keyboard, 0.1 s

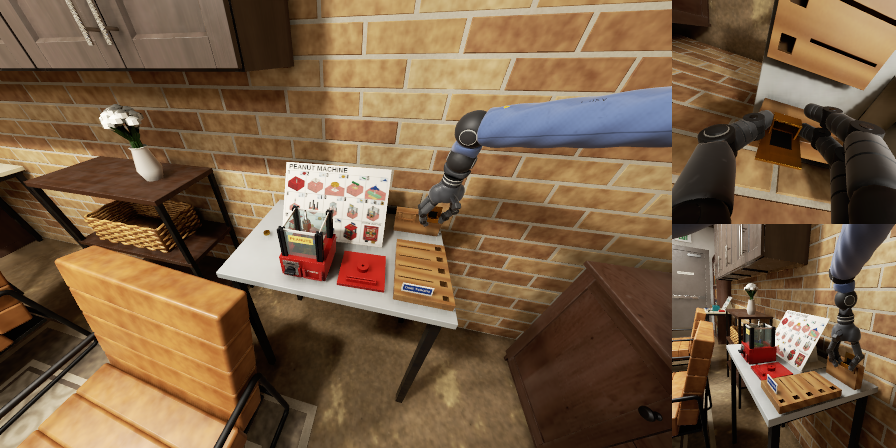R 372 505 694, 3 97 22, -100 3 0, 36, tips 0 -25 180, 15 36 178, -15 30 180. Base. Head 4 37. Camera 585, -1 60 80, 100 1 0

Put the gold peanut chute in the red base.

> a3 r10 s2 x15
